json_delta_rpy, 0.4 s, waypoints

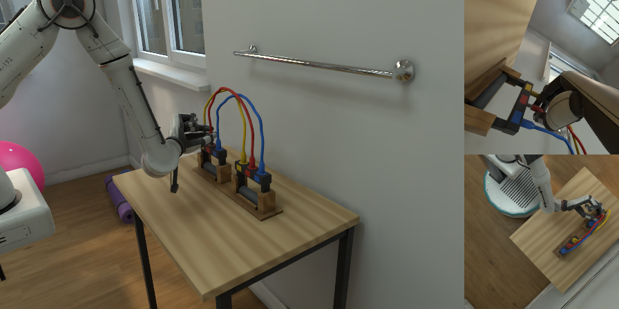R 716 43 163, 100 2 -8, -1 99 12, 7, tips 22 49 177, 34 79 178, 10 77 178, -14 61 80, -31 60 72. Base. Camera 113 -888 550, 55 74 -39, 79 -61 -4

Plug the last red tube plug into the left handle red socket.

{"arm": {"position": {"x": 0.5, "y": -0.6, "z": -4.9}, "rotation": {"roll": 0.2, "pitch": 0.5, "yaw": 0.0}, "grip": 0.00, "thumb": {"thumb_x": 4.0, "thumb_y": 34.9, "thumb_z": -13.9}, "index": {"index_x": -4.1, "index_y": -17.5, "index_z": -6.9}, "middle": {"middle_x": -2.3, "middle_y": -16.0, "middle_z": -8.2}, "ring": {"ring_x": -0.2, "ring_y": 0.3, "ring_z": -0.2}, "little": {"little_x": 0.6, "little_y": 0.0, "little_z": -0.1}}, "base": {"forward": 0.1, "left": -0.4, "turn_left": 0.0}}
